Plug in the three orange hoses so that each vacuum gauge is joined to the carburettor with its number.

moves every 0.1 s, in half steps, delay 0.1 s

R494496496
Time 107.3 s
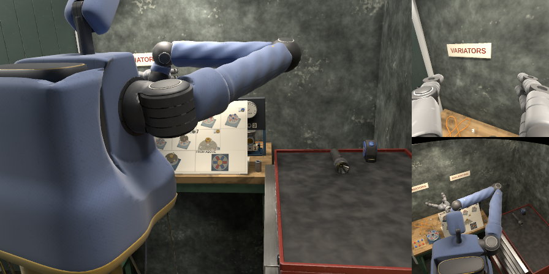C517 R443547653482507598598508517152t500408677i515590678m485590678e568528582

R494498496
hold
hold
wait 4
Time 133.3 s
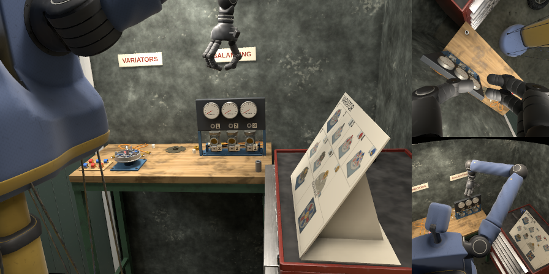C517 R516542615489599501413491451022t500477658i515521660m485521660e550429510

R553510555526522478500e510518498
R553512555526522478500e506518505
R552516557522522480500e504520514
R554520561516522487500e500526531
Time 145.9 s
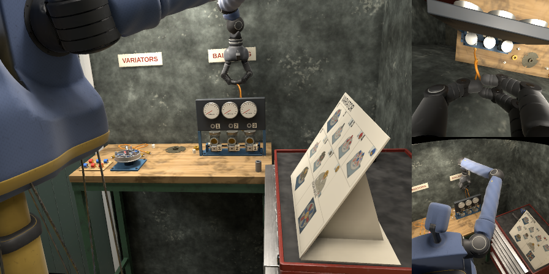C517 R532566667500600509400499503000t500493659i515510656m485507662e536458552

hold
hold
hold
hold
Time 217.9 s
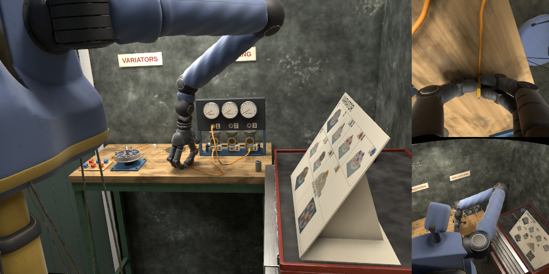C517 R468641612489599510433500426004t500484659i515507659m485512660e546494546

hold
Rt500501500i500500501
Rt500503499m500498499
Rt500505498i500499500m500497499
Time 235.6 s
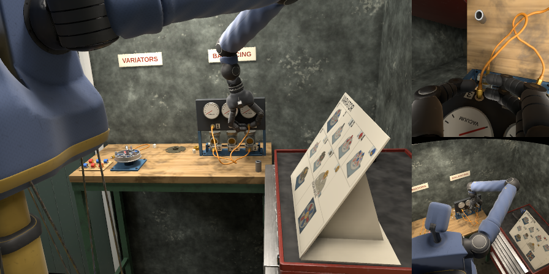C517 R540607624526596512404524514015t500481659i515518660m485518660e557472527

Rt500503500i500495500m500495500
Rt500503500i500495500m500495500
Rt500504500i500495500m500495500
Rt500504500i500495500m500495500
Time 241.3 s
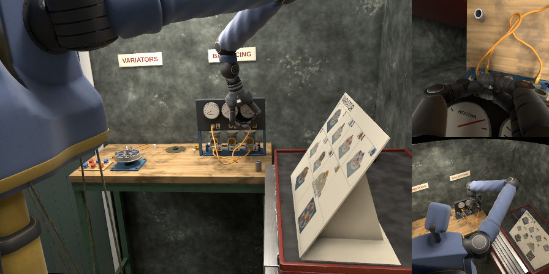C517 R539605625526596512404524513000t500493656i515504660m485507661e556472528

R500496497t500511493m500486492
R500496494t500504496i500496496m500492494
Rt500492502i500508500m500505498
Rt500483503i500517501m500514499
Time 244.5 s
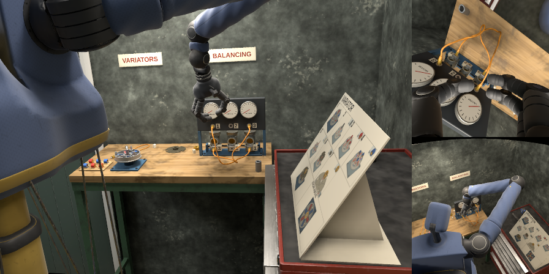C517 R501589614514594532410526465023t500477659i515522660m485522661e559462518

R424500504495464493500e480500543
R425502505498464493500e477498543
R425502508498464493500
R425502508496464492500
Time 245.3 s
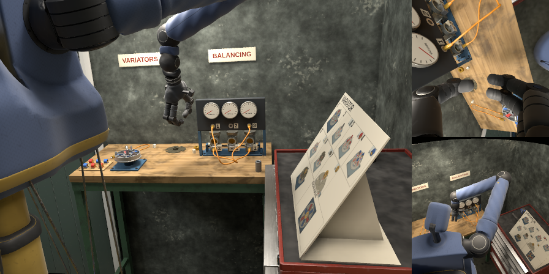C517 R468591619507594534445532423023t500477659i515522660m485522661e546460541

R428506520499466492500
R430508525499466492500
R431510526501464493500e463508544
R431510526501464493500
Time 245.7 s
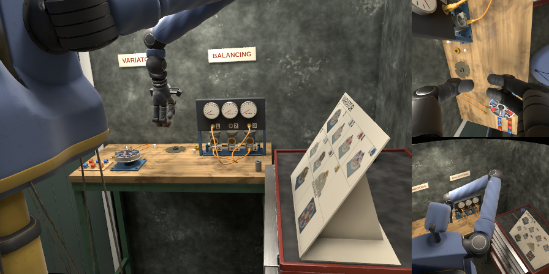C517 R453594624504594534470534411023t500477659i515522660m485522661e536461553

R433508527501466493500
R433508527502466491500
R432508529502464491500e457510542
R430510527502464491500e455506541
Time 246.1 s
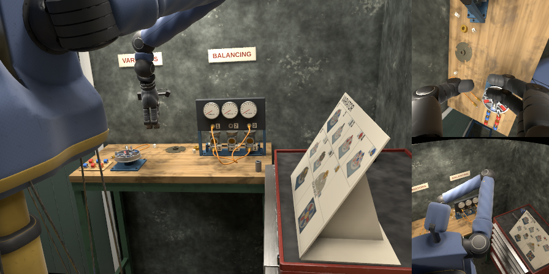C517 R438596630501594535498535406023t500477659i515522660m485522661e526462564

R430510527502466491500e452506541
R433508527502466491500e452508538
R433508527502466491500e455510535
R433510527502466491500e452512535
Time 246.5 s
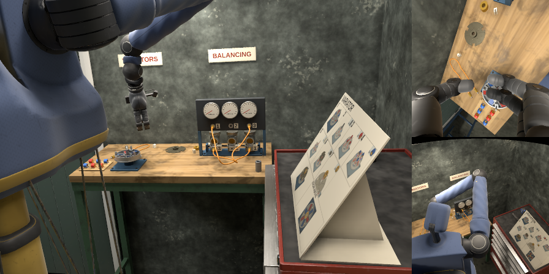C517 R423599637498593536526535410023t500477659i515522660m485522661e514462574

R432510529505464491500e450510534
R433512527505464491500e449510533
R436516527499466492500e450512531
R440520525494468492500e449512530
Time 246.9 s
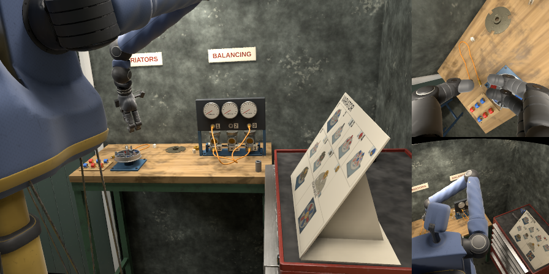C517 R409602643495593537552534421023t500477659i515522660m485522661e501463582

R448524524488470493500
R455524522482472493500
R459526521478474495500
R460532519477474496500
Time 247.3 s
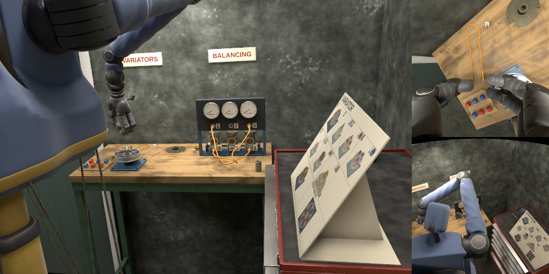C517 R398608649493597524570522432023t500477659i515522660m485522661e488466589

R462536518476474498500
R465538517476474498500
R466542519474478499500
R465546520472482502500e431562526
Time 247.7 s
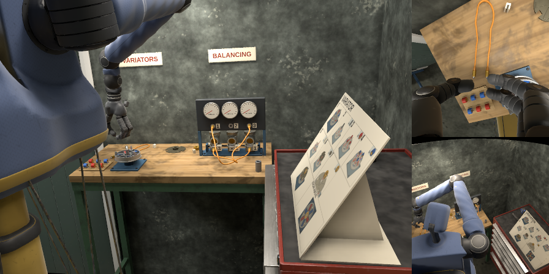C517 R390617652492600504583509445023t500477659i515522660m485522661e475471595

R469540518473490504500e438574521
R476532513477496502500e443564518
R485518506e464538509
R493504499497500500500
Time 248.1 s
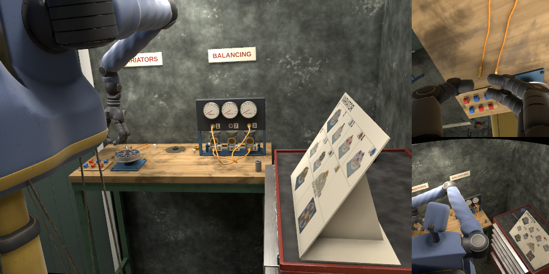C517 R384625656490598484586501450023t500477659i515522660m485522661e461485600

hold
hold
hold
hold
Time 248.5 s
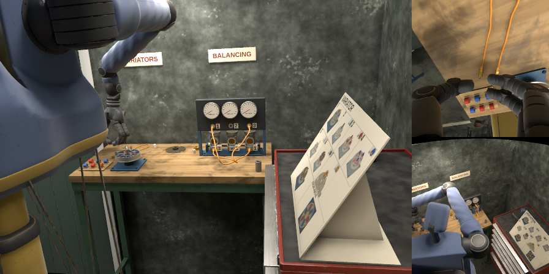C517 R384626656490598484586500450023t500477659i515522660m485522661e459486600

hold
hold
R500498497
hold
R500498497
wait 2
R500518503504500498500t500499500
R502538507507498495500e491542505
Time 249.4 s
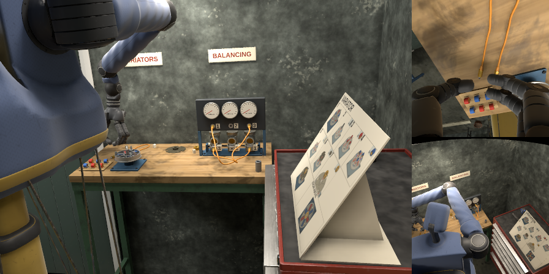C517 R384626656490598484586501450023t500477659i515522660m485522661e459486600

R502546507508498494500e493558502
R500544506507498495500e490552502
R500536503505498497500e493540499
R500526500e494536500
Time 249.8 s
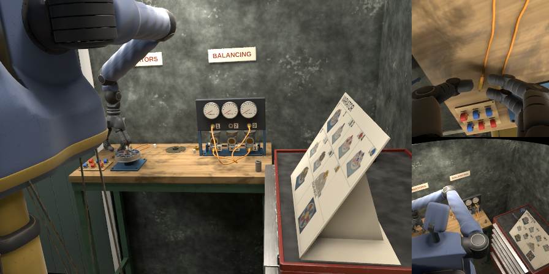C517 R385637658494599488587500451024t500476659i515522660m485522661e458495601

R500520500e500536497
R498520499e501536496
hold
Rt500505499i500496500m500496500
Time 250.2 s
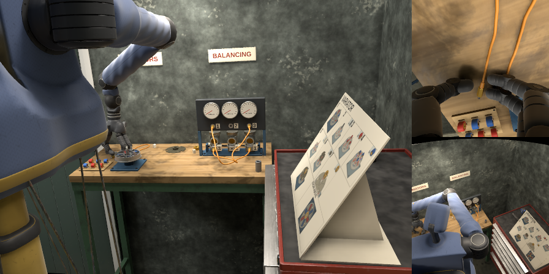C517 R385641658495599489587499451024t500476659i515522660m485522660e458502600

hold
R497506497t500505500i500496501m500496501
R497506497t500503500i500496500m500496500
Rt500503500i500495500m500496500
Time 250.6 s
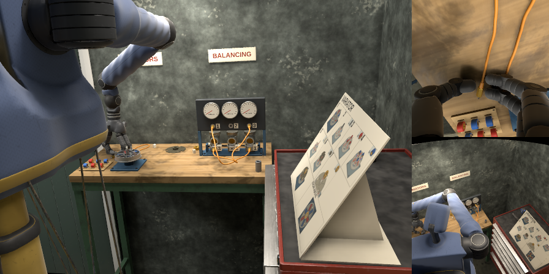C517 R385641658495599489587499451016t500481659i515518660m485520660e457503600

Rt500503500i500495500m500495500
Rt500503500i500495500
R496506499t500503500i500495500
Rt500504500i500495500m500495500
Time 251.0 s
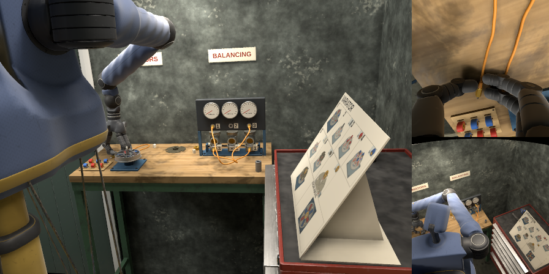C517 R385641658496599488587498451009t500484659i515512660m485518660e457503600

Rt500504500i500495500
Rt500504500i500495500m500495500
Rt500498500i500495500m500496500
Ri500495500m500501501
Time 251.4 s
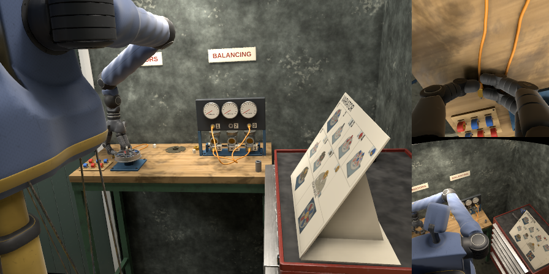C517 R385641658496599488587498451002t500488659i515508661m485516660e457502600

Rt500501499i500499499m500499500
Rt500505498i500499498m500499499
Rm500498499
R497506497
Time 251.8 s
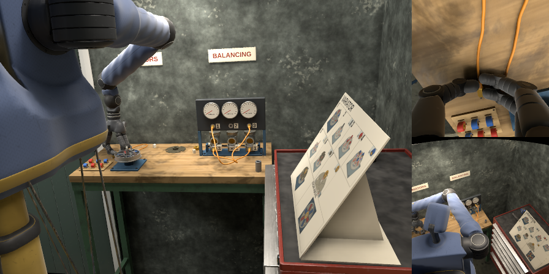C517 R385641658495599489587498451001t500487658i515507660m485515659e457503600

R497498497
R497490497
R497480497
R500472497
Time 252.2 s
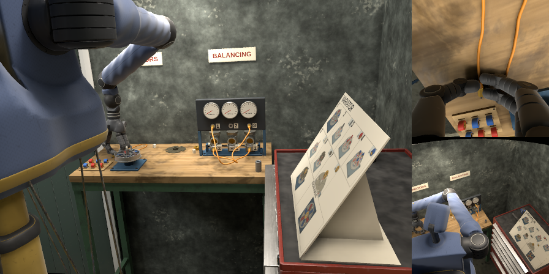C517 R385640658495599489587499451001t500488658i515508660m485515660e458502600

R500470497t500502499i500498499m500499500
R500472500
R500482500
R498492499
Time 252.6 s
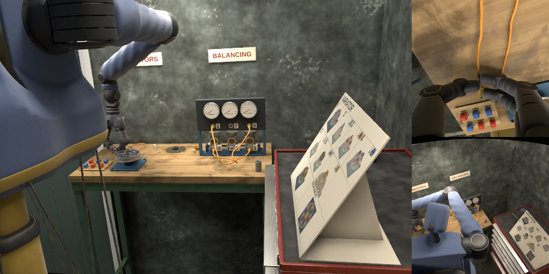C517 R385634658494599490587500451001t500488658i515508660m485516660e460498600

hold
hold
R504472498513500500500t500503499i500497499m500498499
R510444498526500501500t500506497i500494497m500495498
R515424497533502501500t500507496i500493496m500494497
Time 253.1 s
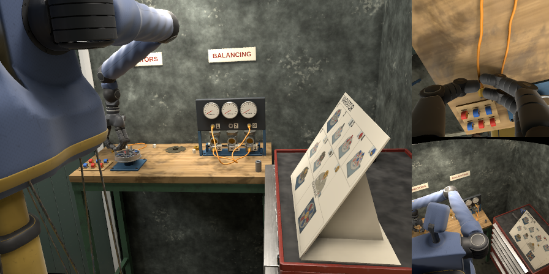C517 R385632658494600493587502451001t500488658i515508660m485516660e463496600

R515418497534502503500t500508495i500493496m500493497
R517416499534506503500i500493496
R516420500530510504500t500509495i500492496m500492497
R516432500523518507500t500509494i500492495m500492496
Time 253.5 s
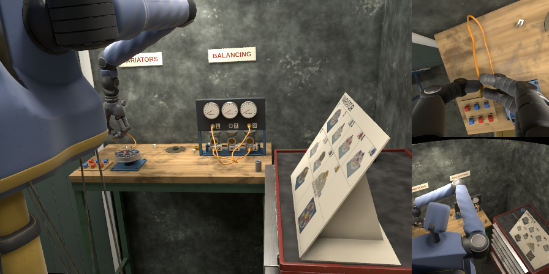C517 R389614659493598519586515451000t500488658i515507660m485515660e480483595

R516442500518528510500t500510494m500491496
R517444499514532512500i500491494
R521442497509532511500t500511493m500490495
R522440495505532512500i500490494e534476481
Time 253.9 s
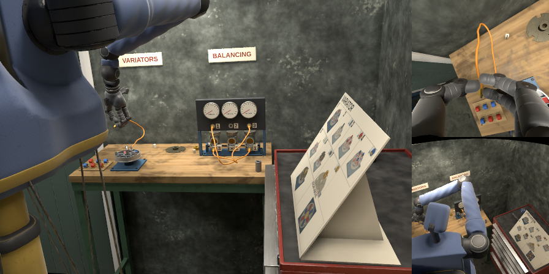C517 R393600659492593535574529439000t500489659i515507660m485515660e491477590

R524440494501534511500t500512493m500489495
R525440495498534512500t500512492m500489494
R528442495497534513500t500513491i500489493
R531442492495534512500t500514491i500488493m500488494
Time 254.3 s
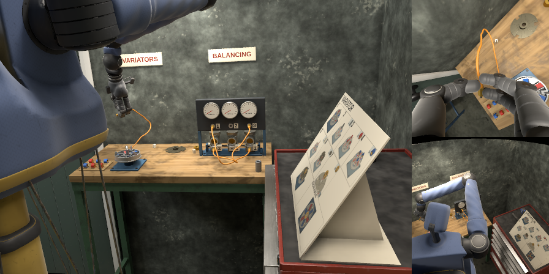C517 R399587658493592539553537423000t500489659i515507661m485515660e498471585

R533442491497534510500
R531442492498534512500
R532444490498534512500t500515490i500487492m500487493
R534446487497534510500
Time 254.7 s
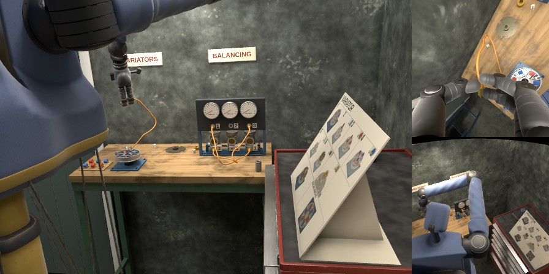C517 R407574657494592539527539412000t500489659i515507661m485515660e506466580

R538450485497534510500t500516489i500486491m500486493
R542458478497534510500e536478470
R545462475497534510500t500517488m500486492
R549468470497534510500i500485491m500485492
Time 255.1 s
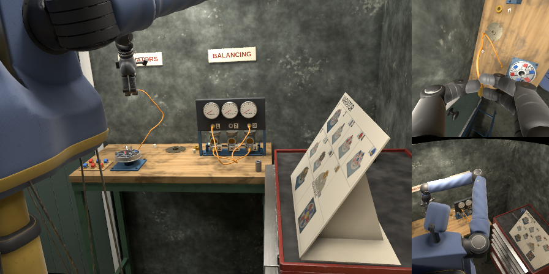C517 R416564653496592538499538408000t500489659i515506661m485515660e513461574

R550478466497534510500t500518487i500485490e535476464
R551484464498536509500e533458460
R549488463498534509500t500519486i500484489m500484491e536474460
R549494460497534510500e542496459
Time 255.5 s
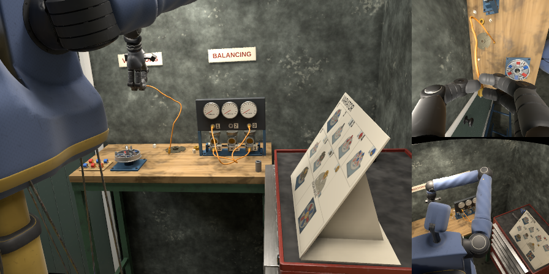C517 R428558646499593538471536411000t500489659i515506661m485514660e522454566

R552496460497536510500t500520486i500483489m500483491
R551496462498534509500
R548498462498534509500t500521484m500483490e535486459
R541498467496530507500i500482488m500482490e521464463
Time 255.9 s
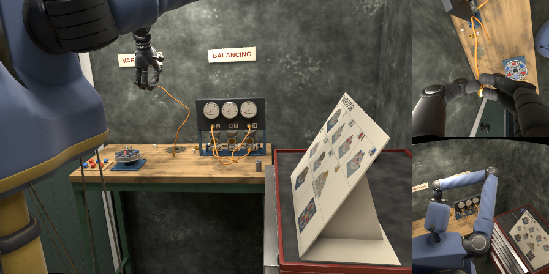C517 R440557637501593537446531422000t500489660i515506661m485514660e531454557

R528494473498522506500t500522484e517474470
R513496485t500521484
R504498495t500518487i500485490m500485492
R499498502498502499500t500515490i500487492m500487494
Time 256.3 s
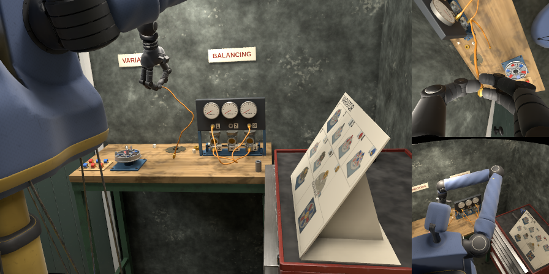C517 R448557632502594535432527432000t500489660i515506661m485514660e535448550

Rt500513491i500489493m500490495
hold
Rt500513491m500490495
hold
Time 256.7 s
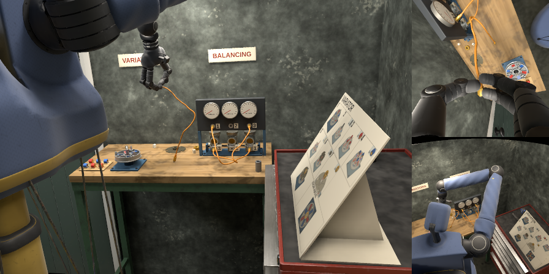C517 R448557632503594535431527433000t500489660i515506661m485514660e534448551

hold
R494496498
hold
hold
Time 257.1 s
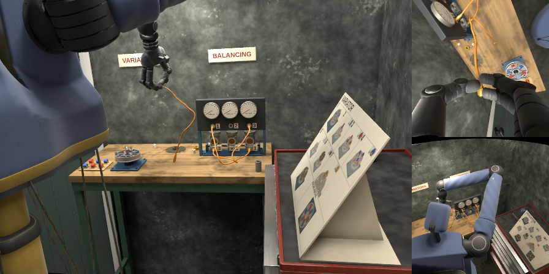C517 R448557632503594535431527433000t500489660i515506661m485514660e534448551

hold
R515516489502510504500
R535534477501522508500
R550544469499530510500
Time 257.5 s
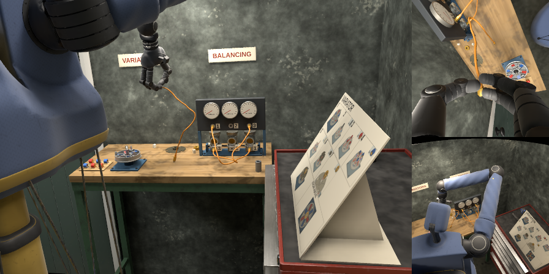C517 R449559631503594535429527435000t500489660i515506661m485514660e536449549

R554550464501534508500
R555552465502534507500t500514490i500488492m500489494e539542463
R554550467500534506500t500516488i500486491m500487493e538538461
R557546470499536507500t500519487i500485490m500485492e539540457
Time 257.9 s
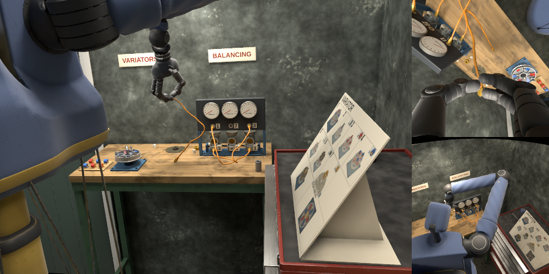C517 R462570624505594535414521454000t500489660i515506661m485514660e545458542

R563544472501536508500t500521485i500483489m500483491e540538450
R570540475502536507500
R572534480502536507500t500517487i500485490m500486492
R574528484502536507500t500514490i500488492m500488494
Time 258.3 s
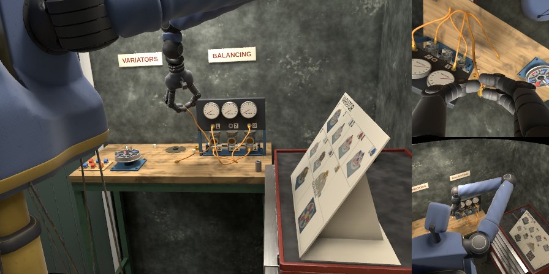C517 R477581618508594533403516480000t500489660i515506661m485514661e553466532

R576524488503536505500t500513491i500489493m500489495
R577522492503536505500e531524445
R577526492503534505500e529522444
R578536495503526503500e527530447
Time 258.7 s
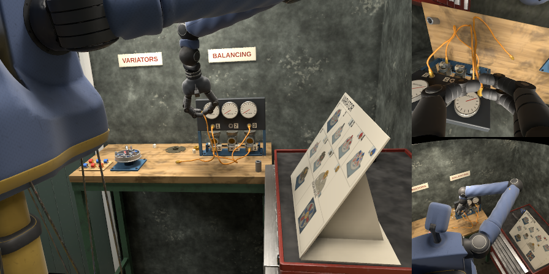C517 R494587615512594532401510508000t500489660i515506661m485514661e560472520

R575552498503518500500e523542454
R563570506502510501500e517550467
R551584511498502506500t500516489i500487492m500487493e513556472
R538592514494498513500t500518487i500485490m500486492e510562479
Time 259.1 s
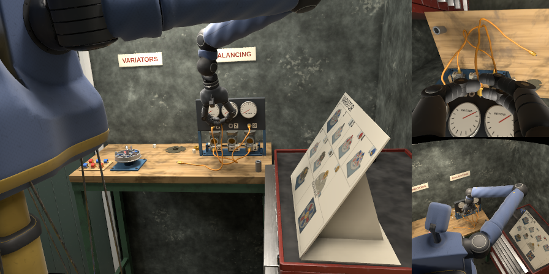C517 R511599615515594532403507523000t500489660i515506661m485514661e565480511

R528596516493496520500t500520485i500483489m500484491e509560484
R517594517493496523500t500522483i500481487m500482489e504556493
R508588515492496525500t500524481i500480486m500480488
R503568513493496520500t500525480i500479485m500479487
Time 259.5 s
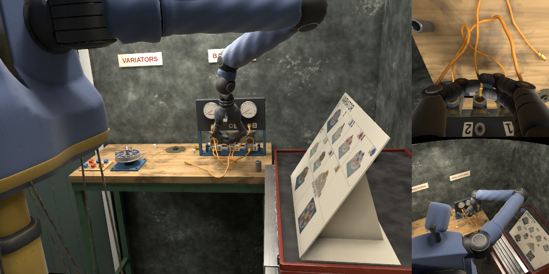C517 R519621618501597526403495522000t500489660i515506661m485514661e565492510

R501546508496496515500
R497522503499498507500t500524481i500480486m500480488
Rt500521484i500483488m500483490
Rt500518487i500485491m500485492
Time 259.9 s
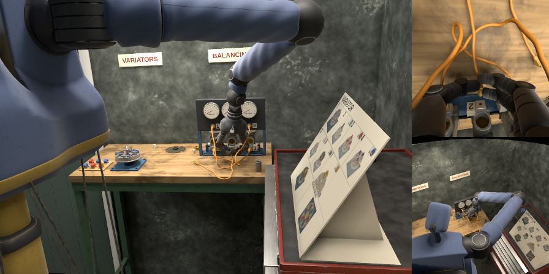C517 R519633620489597522403484520000t500489660i515505661m485514661e565500511

Rt500515490i500488493m500488494
Rt500513490i500489493m500489494
hold
hold
hold
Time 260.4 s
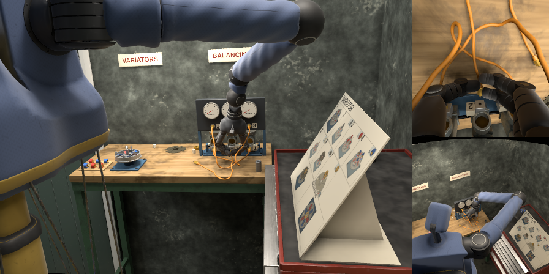C517 R519633620489597522403484520000t500489661i515506662m485514661e565500511

R497496500
hold
hold
R497498500
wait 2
R499496510499502502500
R502494523496504502500
R501496524
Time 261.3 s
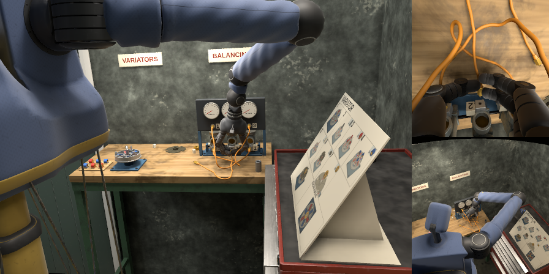C517 R519633622488597522403484521000t500489661i515506662m485514661e564500512

R500498518
R498500512
R499498510
R499498510e494500513
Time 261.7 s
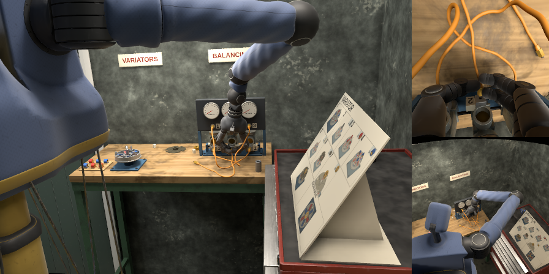C517 R520633626488597520404484522000t500489661i515506662m485514661e563501516

R501496511500502500500t500515489i500488492m500488494e494500513
R501496511t500517488i500486491m500487493e495500512
Rt500519486i500484490m500485492e498500506
Rt500522484i500483488m500483491
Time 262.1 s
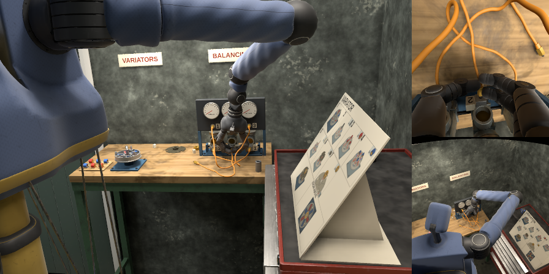C517 R520633626488597520404484522000t500489661i515506661m485514660e562500518

Rt500524482i500481487m500481490
Rt500525480i500479485m500479488
hold
R500496516
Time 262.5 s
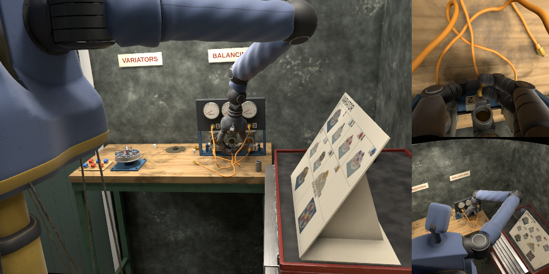C517 R520633626488597520404484522000t500489661i515505661m485514660e562500518

R500494521
R502492525
R502494525
R502492528
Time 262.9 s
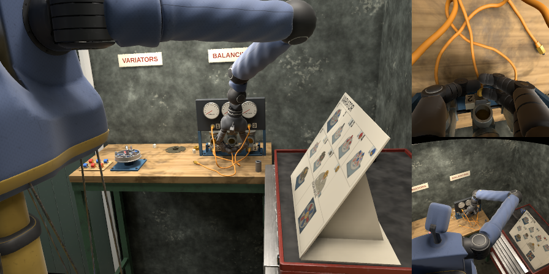C517 R520633628488597520404484522000t500489661i515505661m485513660e561500519

R502494525
hold
hold
hold
